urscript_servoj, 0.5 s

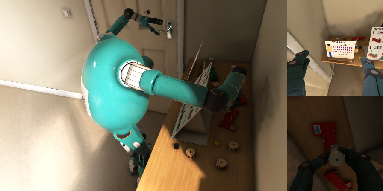R joints 65 67 -59 88 -93 79 95, 504 -325 95, 2 9 -100, -47 88 8, 16, tips 0 -16 145, 12 15 146, -12 18 147. L joints 8 65 37 132 -94 71 -96, 421 334 371, 76 -43 -49, -57 -80 -18, 126, tips 0 75 145, 12 -74 147, -12 -74 147. Torso joints 475. Base. Camera -199 -950 907, 25 74 -62, 91 -40 -11
servoj([1.1309, 1.1763, -1.0276, 1.5302, -1.6296, 1.3735, 1.6559]) # right
rq_move(223) # right
set_thumb([0.000, -0.016, 0.145]) # right
set_index([0.012, 0.015, 0.146]) # right
set_middle([-0.012, 0.018, 0.147]) # right
servoj([0.1374, 1.1405, 0.6413, 2.3036, -1.6443, 1.2369, -1.6808]) # left
rq_move(0) # left
set_thumb([0.000, 0.075, 0.145]) # left
set_index([0.012, -0.074, 0.147]) # left
set_middle([-0.012, -0.074, 0.147]) # left
set_torso([0.475])
set_base([0.000, 0.000, 0.0000])

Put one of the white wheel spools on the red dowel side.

servoj([1.1248, 1.1737, -1.0297, 1.5289, -1.6343, 1.3664, 1.6559]) # right
rq_move(252) # right
set_thumb([0.000, -0.001, 0.139]) # right
set_index([0.012, 0.005, 0.142]) # right
set_middle([-0.012, 0.004, 0.142]) # right
